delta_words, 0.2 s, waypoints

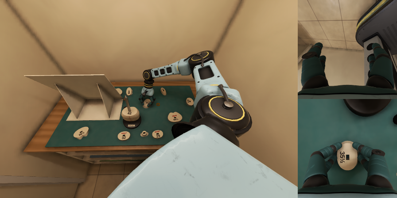R -18 593 448, -11 94 -33, -95 0 32, 23, tips 19 -20 129, 19 19 129, -19 34 131, -19 -34 131. L -109 974 -374, 39 90 -20, 8 19 98, 112, tips 19 66 131, 19 -66 131, -19 -66 131, -19 66 131. Base. Head -46 50. Camera 1479, 0 77 64, 100 0 0

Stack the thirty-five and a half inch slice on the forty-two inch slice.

R left 4 away 12 cw 9 close 1t500500500i500500500m500491499r500510498 L up 1 tipaway 0 B500501500 E501500
